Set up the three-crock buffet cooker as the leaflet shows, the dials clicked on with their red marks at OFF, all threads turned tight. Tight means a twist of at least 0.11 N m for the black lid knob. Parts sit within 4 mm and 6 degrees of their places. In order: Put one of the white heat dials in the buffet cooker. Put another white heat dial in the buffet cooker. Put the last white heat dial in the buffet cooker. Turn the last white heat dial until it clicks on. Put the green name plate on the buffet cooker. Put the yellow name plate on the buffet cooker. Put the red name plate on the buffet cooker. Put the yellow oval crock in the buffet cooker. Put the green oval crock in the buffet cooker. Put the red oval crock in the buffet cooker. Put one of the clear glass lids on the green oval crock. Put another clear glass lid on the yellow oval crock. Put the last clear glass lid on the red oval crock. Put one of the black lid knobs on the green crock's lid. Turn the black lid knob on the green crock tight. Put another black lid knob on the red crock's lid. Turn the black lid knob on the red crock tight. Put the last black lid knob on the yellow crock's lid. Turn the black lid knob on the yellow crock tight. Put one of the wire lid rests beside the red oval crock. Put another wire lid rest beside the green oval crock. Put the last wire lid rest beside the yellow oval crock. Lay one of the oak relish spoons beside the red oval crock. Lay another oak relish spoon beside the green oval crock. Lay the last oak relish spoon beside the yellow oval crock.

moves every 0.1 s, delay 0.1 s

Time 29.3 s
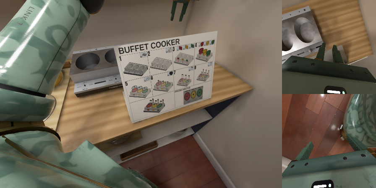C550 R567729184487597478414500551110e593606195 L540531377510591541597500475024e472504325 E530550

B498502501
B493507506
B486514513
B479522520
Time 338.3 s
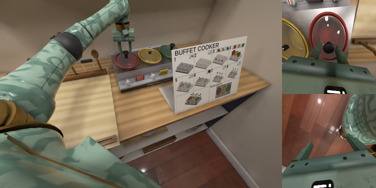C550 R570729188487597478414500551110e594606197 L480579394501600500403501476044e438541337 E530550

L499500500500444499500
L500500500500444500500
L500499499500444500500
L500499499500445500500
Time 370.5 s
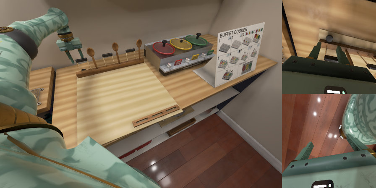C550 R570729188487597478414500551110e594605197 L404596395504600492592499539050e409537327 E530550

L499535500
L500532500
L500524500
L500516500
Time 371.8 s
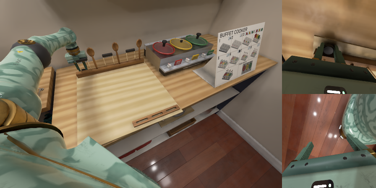C550 R570729188487597478414500551110e594605197 L403611395505600492592499539032e412545329 E530550

hold
L500488500
L500477500
L500472499
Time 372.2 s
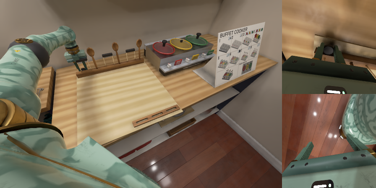C550 R570729188487597478414500551110e594605197 L404607395505600492592499539031e410543328 E530550

L500473499
L500473500
L500473500
L500473499e500486500
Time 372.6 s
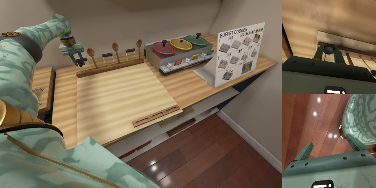C550 R570729188487597478414500551110e594606197 L403595395505600492592499539031e409538327 E530550

L500473499
L500473499
L500473500
L501473500
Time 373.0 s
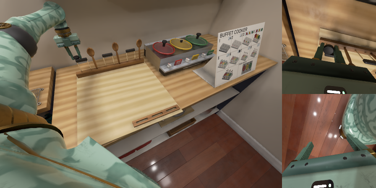C550 R570729188487597478414500551110e594605197 L403583395505600492592499539031e410532327 E530550

L501475498
L504485489
L509495478
L514500466
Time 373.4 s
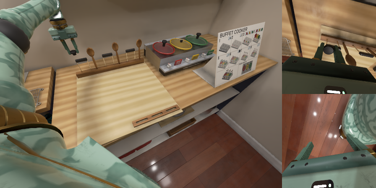C550 R570729188487597478414500551110e594605197 L405577391504600493592499539031e403530323 E530550

L520500459
L529494467499499499500
L538488481499499499500
L544484497500499500500
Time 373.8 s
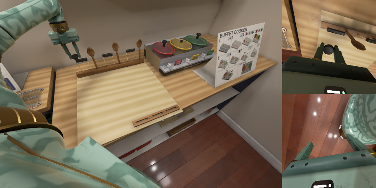C550 R570729188487597478414500551110e594605197 L417574378504600493592499540031e392533314 E530550

L547481509500498500500
L546480514500498500500e530480523
L543481515e530480520
L536483512501499500500
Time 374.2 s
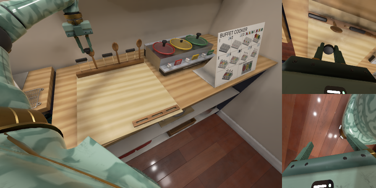C550 R570729188487597478414500551110e594605197 L436566382503600493591500542031e403525322 E530550

L527488508501499500500
L514493504
hold
hold
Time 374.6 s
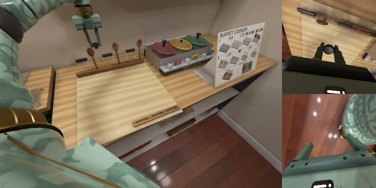C550 R570729188487597478414500551110e594605197 L444563385503600494590500543031e409522325 E530550

L499500500
hold
B501499500
B503498500
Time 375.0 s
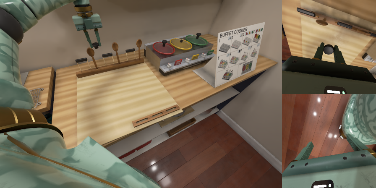C550 R570729188487597478414500551110e594606197 L444563385503600494590500543031e409522325 E530550

B505497500
B507495500
B509493500
B511492500
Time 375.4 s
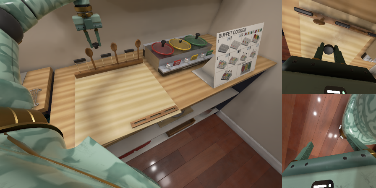C550 R570729188487597478414500551110e594606197 L444563385503600494590500543031e409522325 E530550

B513491500
B515489500
B517487500
B518486501
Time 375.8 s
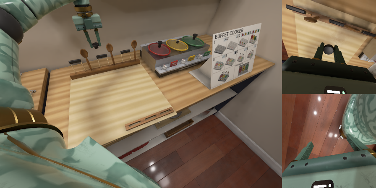C550 R570729188487597478414500551110e594606197 L443563385503600494590500543031e409522325 E530550

B520485501
B522484500
B523483500
B525482500
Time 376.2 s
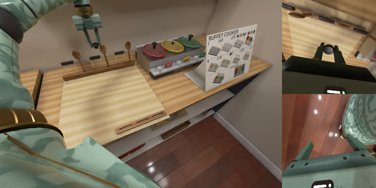C550 R570729188487597478414500551110e594605197 L443563385503600494590500543031e409522325 E530550

B527480500
B527480500
B528479500
B530478501
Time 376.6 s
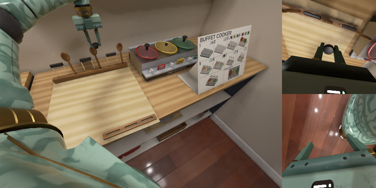C550 R570729188487597478414500551110e594605197 L443563385503600494591500543031e409522325 E530550

B531478501
B531477500
B531476500
B532476500
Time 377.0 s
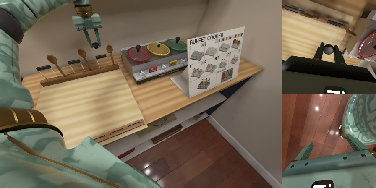C550 R570729188487597478414500551110e594605197 L443563385503600494590500543031e409522325 E530550

B533476500
B534476501
B533476501
B533476500
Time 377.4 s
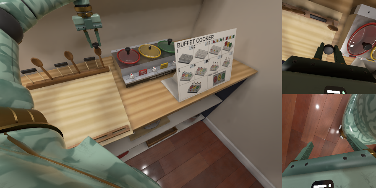C550 R570729188487597477414500551110e594605197 L443563385503600493590500543031e409522325 E530550

B533475500
B532476500
B532476500
B531477500
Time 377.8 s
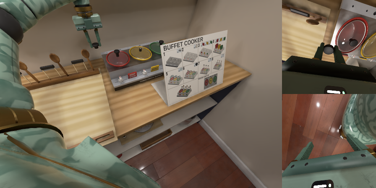C550 R570729188487597478414500551110e594605197 L443563385503600494590500543031e409522325 E530550

B531478501
B531478501
B529478500
B528479500
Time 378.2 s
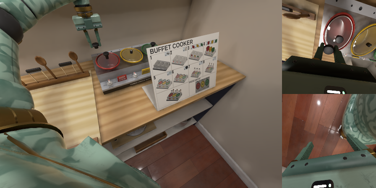C550 R570729188487597477414500551110e594605197 L443563385503600493590500543031e409522325 E530550

B527480500
B526481500
B524482500
B523483501
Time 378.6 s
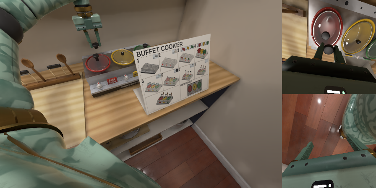C550 R570729188487597478414500551110e594605197 L443563385503600494590500543031e409522325 E530550

B521485500
B520485500
B518486500
B516488500
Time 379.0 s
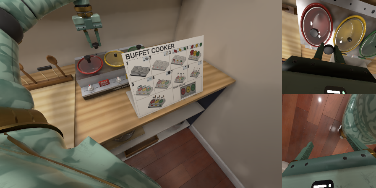C550 R570729188487597478414500551110e594605197 L443563385503600494590500543031e409522325 E530550

B514490500
B513491501
B510493500
B508494500
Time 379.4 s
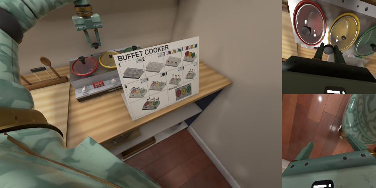C550 R570729188487597477414500551110e594605197 L443563385503600494590500543031e409522325 E530550

B506495500
B505497500
hold
hold
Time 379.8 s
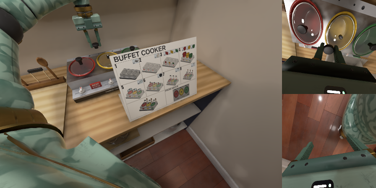C550 R570729188487597478414500551110e594605197 L443563385503600494590500543031e409522325 E530550

hold
hold
hold
hold
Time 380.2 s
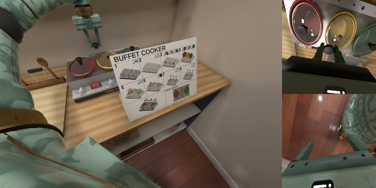C550 R570729188487597478414500551110e594605197 L443563385503600494590500543031e409522325 E530550

hold
L506506506
L513513513
L517517518
L517517518501501500500
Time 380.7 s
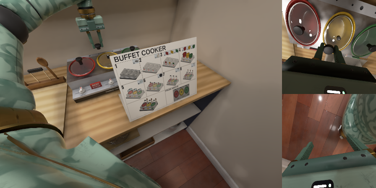C550 R570729188487597478414500551110e594606197 L447567388503600493590500543031e415524329 E530550

L514514514
L509509509
L504504504
hold
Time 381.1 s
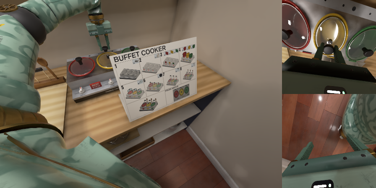C550 R570729188487597478414500551110e594605197 L452572394503600493591500542031e421525332 E530550

hold
hold
hold
hold
L501506500500498500500
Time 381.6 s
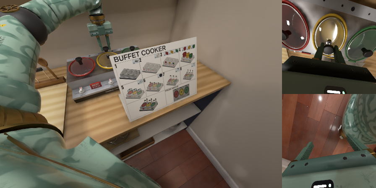C550 R570729188487597478414500551110e594605197 L452572394503600494591500542031e421525332 E530550

L501512499500497499500
L500512499500498499500
L500509500
L500507500
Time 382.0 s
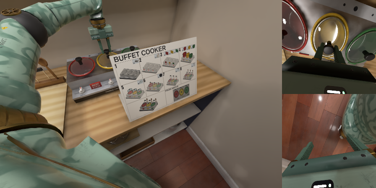C550 R570729188487597478414500551110e594605197 L453577394504600494589499545031e420527332 E530550

L500506499
L500504499
hold
hold
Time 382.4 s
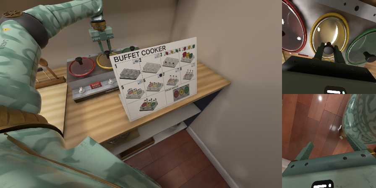C550 R570729188487597478414500551110e594606197 L453578394505600494590499545031e420528332 E530550

L500502499500500500513
hold
hold
hold
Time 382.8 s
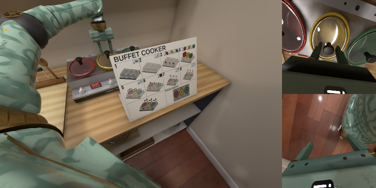C550 R570729188487597478414500551110e594605197 L453579394505600494590499545044e419528332 E530550

L500498499502500501500
L501497498505500503500
L501497497505500503500
L500498498503500501500
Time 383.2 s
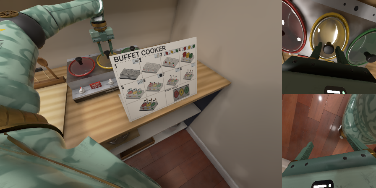C550 R570729188487597478414500551110e594605197 L453578393501600499590499545044e417528331 E530550

L500499499
hold
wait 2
L500500500500500500460
L500500500500500500460
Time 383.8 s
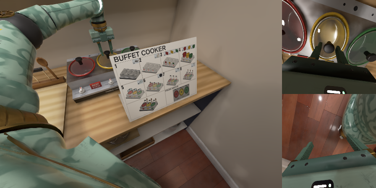C550 R570729188487597478414500551110e594605197 L453578393502600500590499545044e416528330 E530550

L500499500500500500460
L500499500500500500490
L500499499500500500490
L500499499500500500490
hold
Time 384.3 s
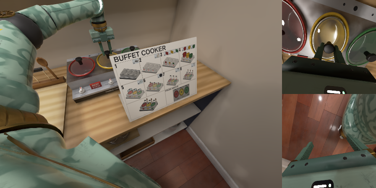C550 R570729188487597478414500551110e594605197 L453578393502600500590499545031e416528330 E530550

hold
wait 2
L500500500500522500500
L500500499500545500500
L500501499500553500500
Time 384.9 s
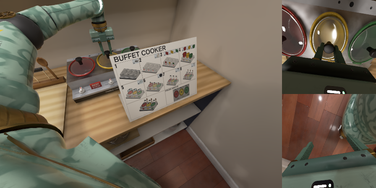C550 R570729188487597478414500551110e594605197 L453578393502600500599498514031e416529330 E530550

L499502500500554500500
L500502500500554501500
L500503500500554500500e499505499
L500504500500554500500
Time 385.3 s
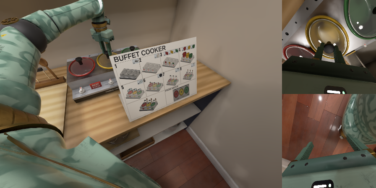C550 R570729188487597478414500551110e594606197 L453578393502600500578498437031e416532331 E530550

L499504500500553501500
L499504500500554500500
L499504500500554500500
L499504500500553501500
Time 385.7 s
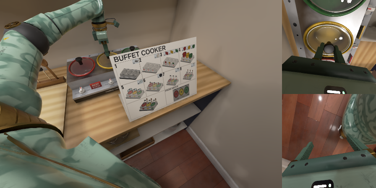C550 R570729188487597478414500551110e594606197 L453578393502600500510500400031e417535331 E530550

L499504500500555500500
L499504500500554500500
L500504500501554500500e499505500
L500504500501554500500
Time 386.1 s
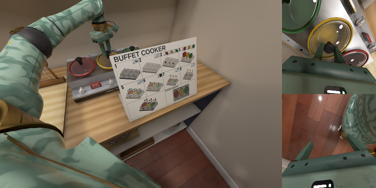C550 R570729188487597478414500551110e594606197 L453578393502600500434501425031e417537332 E530550

L500504500500554500500
L500504500500554500500
L500504500500554500500
L500504500500553500500
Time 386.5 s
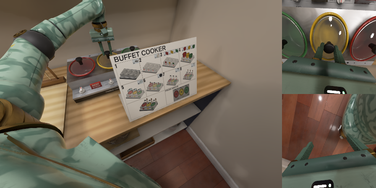C550 R570729188487597478414500551110e594606198 L453578393501600500400501495031e418540332 E530550

L500504500500554500500
L500504500500555500500
L500504500500554500500
L501504500500555500500
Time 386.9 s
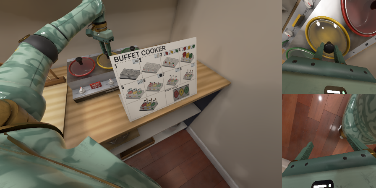C550 R570729188487597478414500551110e594606197 L453578393501600500428500569031e418543332 E530550

L501504500499550500500
L501504500499532500500
hold
L501504500500502500500
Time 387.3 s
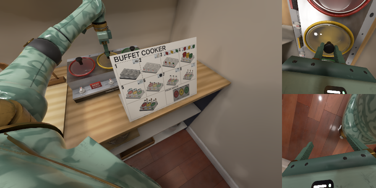C550 R570729188487597478414500551110e594606198 L453578393501600500468500595031e420545333 E530550

hold
hold
L501504500499499500513
hold
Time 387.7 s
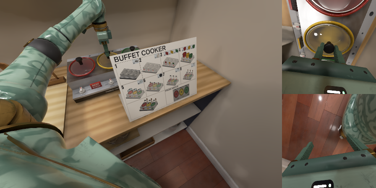C550 R570729188487597478414500551110e594606197 L453579393501600500469500595045e420545332 E530550

L500502500500496500500
L500499499501477500500
L500498499501456500500
L500498500500446500500
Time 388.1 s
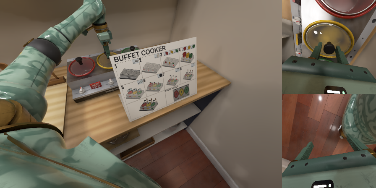C550 R570729188487597478414500551110e594606197 L453579393501600500439500579044e419544332 E530550

L499498500500444500500
L499498500500445500500e496489498
L499498499500445500500
L500498499500444500500
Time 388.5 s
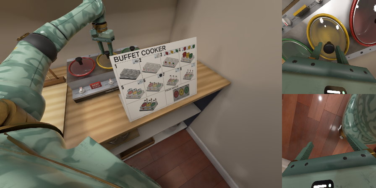C550 R570729188487597478414500551110e594606197 L453579393501600500400501509044e418540332 E530550

L500498500501444500500
L500498500501445500500
L499499500500445500500
L500499500500444500500
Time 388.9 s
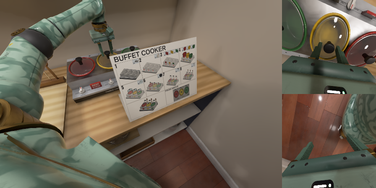C550 R570729188487597478414500551110e594606197 L453578393501600500427501432044e417537331 E530550

L500500500500444500500
L500499499500444500500
L500499499500444500500
L500499499500445500500e499491499
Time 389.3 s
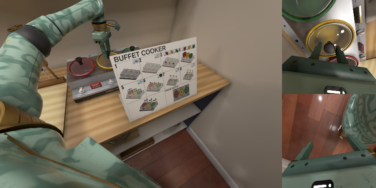C550 R570729188487597478414500551110e594606197 L453578393501600500502500400044e417535331 E530550

L499500500500445500500
L499499500500445499500
L500499500500445499500
L500500499500444500500
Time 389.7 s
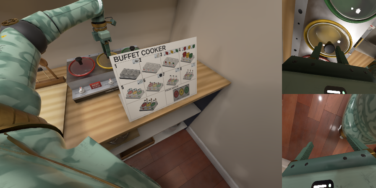C550 R570729188487597478414500551110e594605197 L453578393502600500575499434044e416532331 E530550

L500500499500445500500
L500499500500444500500
L500499500500444500500e501490499
L500499500500444500500
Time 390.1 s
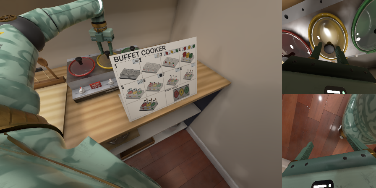C550 R570729188487597478414500551110e594605197 L453578393501600500599499512044e417529330 E530550

L500499500500445500500
L500499499500445499500
L499500499500444500500
L499499500500445500500
